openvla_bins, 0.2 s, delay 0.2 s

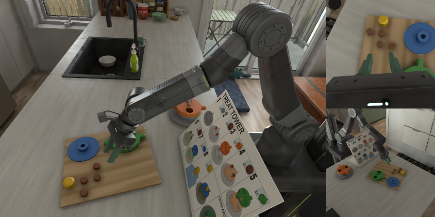R -184 157 703, -50 80 34, -49 -58 66, 38. Base. Camera 697, 5 -76 -65

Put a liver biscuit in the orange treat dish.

107 146 112 126 124 129 89 128 128 128
